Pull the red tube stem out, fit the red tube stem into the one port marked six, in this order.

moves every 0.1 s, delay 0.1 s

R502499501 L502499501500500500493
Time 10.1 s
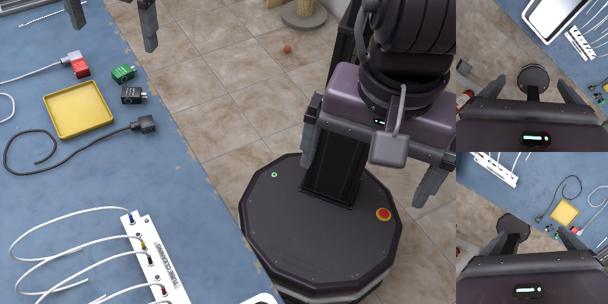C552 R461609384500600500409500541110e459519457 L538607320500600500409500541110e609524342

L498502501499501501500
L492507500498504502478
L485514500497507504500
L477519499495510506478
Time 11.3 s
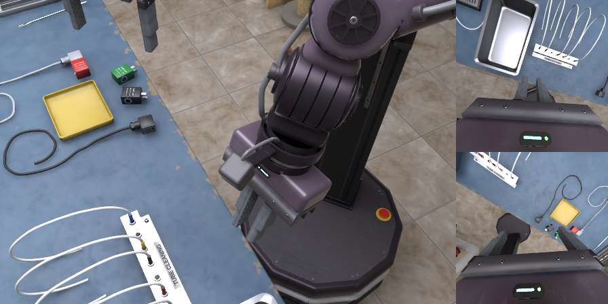C552 R461609384500600500409500541110e459519457 L506633319471594484437494577015e597538338

L468530498492515509500
L469530497492514509500
L473528497492513508500
L477525497493512507500
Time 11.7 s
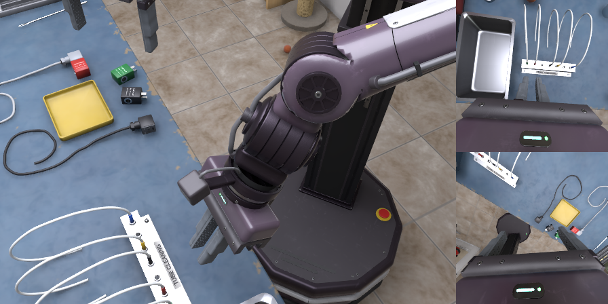C552 R461609384500600500409500541110e459519457 L491647318456588481456497590015e589548337

L484521497495509505500
L490515498498505503500
L495508498499502502500
hold
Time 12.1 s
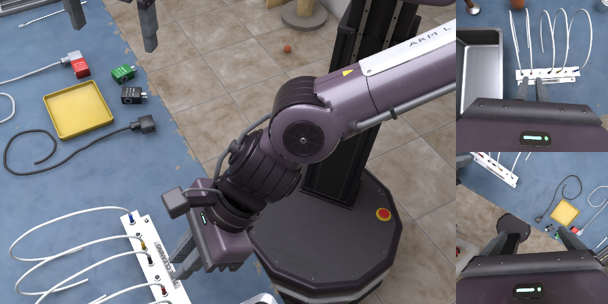C552 R461609384500600500409500541110e459519457 L484655316449584482466500594015e585557338

hold
hold
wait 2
L503499501
hold
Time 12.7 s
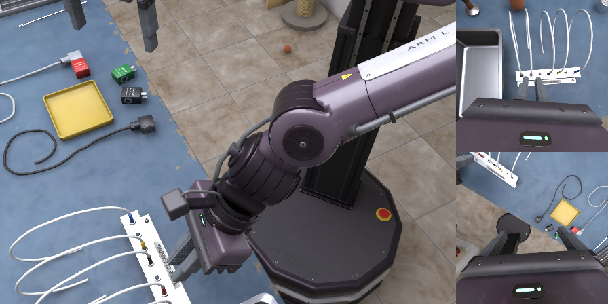C552 R461609384500600500409500541110e459519457 L484656316449584482467500594015e584558338

hold
hold
L499504499501499498500
L496510498501499497500
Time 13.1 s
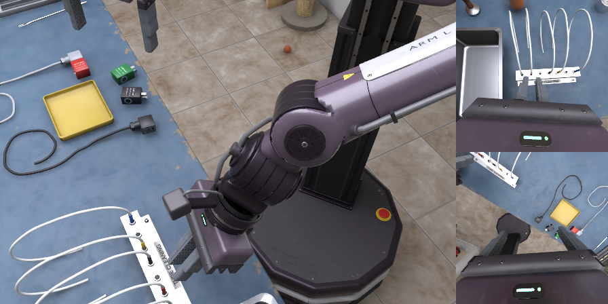C552 R461609384500600500409500541110e459519457 L485656316449584482467500594015e585557337

L492517497501500495500
L491521496502500494500e478529512
L492518497e484530509
L494514498e490523508
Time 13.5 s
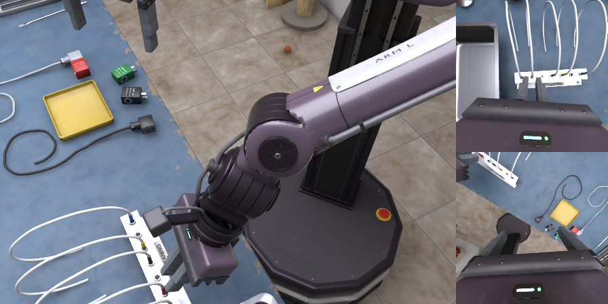C552 R461609384500600500409500541110e459519457 L481663315455588483466500594015e578565341

L496509499500500500500e491517508
L498507500
L499502500
hold
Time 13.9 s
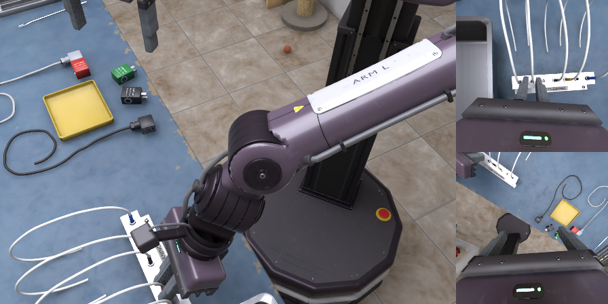C552 R462609384500600500409500541110e459518457 L478668314456588484466500594015e574572344

hold
L502499500500500500485
hold
hold
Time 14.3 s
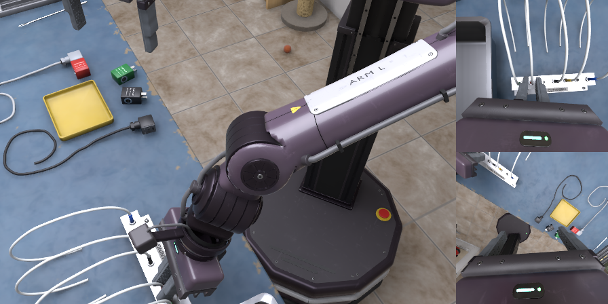C552 R461609384500600500409500541110e459519457 L478668314456588484466500594015e574573344

hold
hold
hold
hold
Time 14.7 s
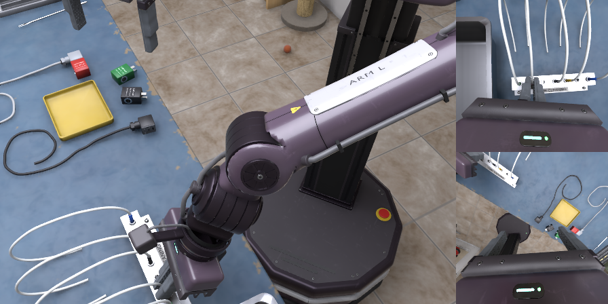C552 R461609384500600500409500541110e459519457 L478668314456588484466500594005e574573344

hold
L502493501
L502486501
L502477501
L502470501
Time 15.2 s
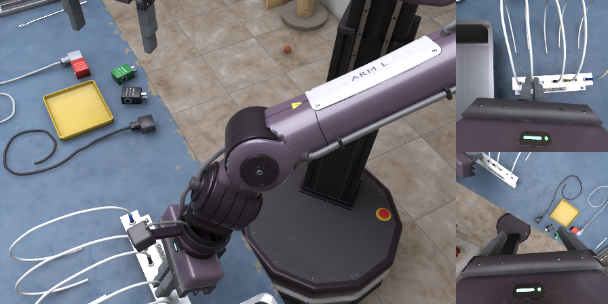C552 R461609384500600500409500541110e459519457 L478665314456588484466500594005e575571344

L502464501
L501457501e503474499
L498454508500500500500e500472502
L494457516e498475505
